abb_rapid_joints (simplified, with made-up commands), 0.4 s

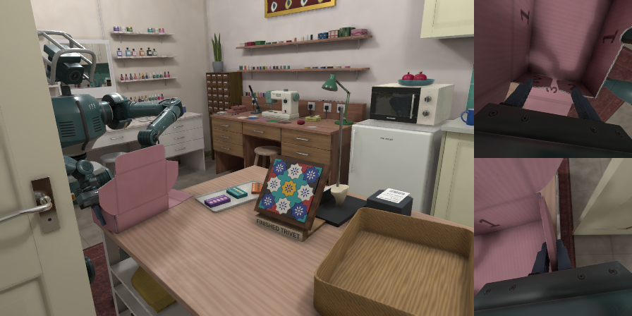R joints 96 32 -126 111 -136 57 -81, 496 -133 29, 54 2 -84, 4 -100 0, 14. L joints 93 25 -105 90 93 -76 -24, 484 88 84, 1 -1 -100, -100 -4 -1, 76. Torso joints 354. Base. Camera 1536 -593 557, -63 72 -29, 76 65 -4
T_ROB_R: MoveAbsJ [96.2,32.4,-126.0,111.4,-136.4,56.5,-81.3], v10, fine, tool0;
T_ROB_R: g_MoveTo 14.4;
T_ROB_L: MoveAbsJ [93.5,25.1,-105.3,90.0,93.1,-75.7,-23.8], v10, fine, tool0;
T_ROB_L: g_MoveTo 76.2;
Set_torso [353.9];
Set_base [0.0,0.0,0.0];

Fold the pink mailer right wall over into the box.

T_ROB_R: MoveAbsJ [96.0,33.0,-126.4,110.7,-136.6,55.6,-82.0], v20, fine, tool0;
T_ROB_R: g_MoveTo 0.3;
T_ROB_L: MoveAbsJ [91.9,25.0,-106.1,89.7,92.3,-74.2,-23.7], v30, fine, tool0;
T_ROB_L: g_MoveTo 56.2;
Set_torso [352.7];
Set_base [-0.1,0.0,0.0];
